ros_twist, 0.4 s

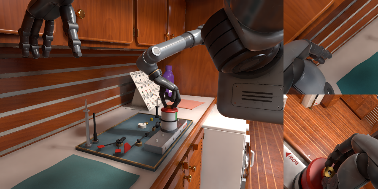R 387 -203 164, 0 0 -100, -97 -24 0, 17, tips 16 31 123, 25 66 124, 6 64 123, -13 41 61. L 430 334 397, 0 0 -100, -100 0 0, 96, tips 17 13 122, 29 -106 123, 6 -107 125, -18 -107 121. Base. Camera 47 630 390, 49 -85 -20, -87 -50 -1

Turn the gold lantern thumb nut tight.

right_twist: {linear: {x: -0.003, y: -0.002, z: 0.000}, angular: {x: 0.01, y: -0.02, z: -2.24}}
right_gripper: {position: 0.003}
right_thumb: {thumb_x: -0.003, thumb_y: -0.033, thumb_z: 0.012}
right_index: {index_x: 0.003, index_y: 0.017, index_z: 0.006}
right_middle: {middle_x: 0.000, middle_y: 0.016, middle_z: 0.006}
right_ring: {ring_x: 0.000, ring_y: 0.003, ring_z: -0.008}
left_twist: {linear: {x: 0.000, y: 0.000, z: 0.000}, angular: {x: 0.00, y: 0.00, z: 0.00}}
left_gripper: {position: 0.096}
left_thumb: {thumb_x: 0.000, thumb_y: 0.000, thumb_z: 0.000}
left_index: {index_x: 0.000, index_y: 0.000, index_z: 0.000}
left_middle: {middle_x: 0.000, middle_y: 0.000, middle_z: 0.000}
left_ring: {ring_x: 0.000, ring_y: 0.000, ring_z: 0.000}
cmd_vel: {linear: {x: 0.000, y: 0.000}, angular: {z: 0.000}}
